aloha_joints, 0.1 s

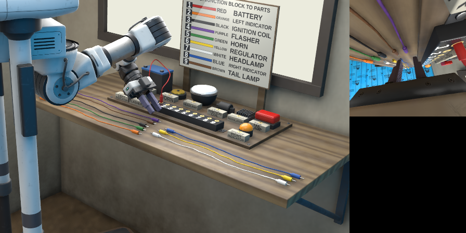R joints -8 108 -121 91 93 -107 -20, 683 233 46, 27 -72 -64, 94 35 0, 29. Torso joints 626. Base. Camera -218 -1372 727, 49 80 -36, 86 -51 5
[-0.134, 1.886, -2.119, 1.592, 1.618, -1.864, -0.347, 0.26, 0.626, 0.000, 0.000, 0.000]

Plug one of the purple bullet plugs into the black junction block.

[-0.136, 1.876, -2.123, 1.588, 1.611, -1.860, -0.344, 0.18, 0.626, 0.000, 0.000, 0.000]
